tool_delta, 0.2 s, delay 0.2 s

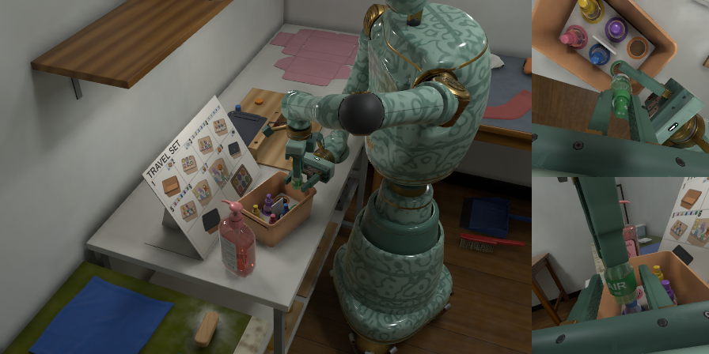R 70 986 1184, -61 0 -79, -79 1 61, 48. L 76 942 1191, 1 100 0, 28 0 96, 22. Base. Camera 1898, -1 63 78, 100 2 0

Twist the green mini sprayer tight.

R500501484500500500500 L500500500500500500490 B500500500
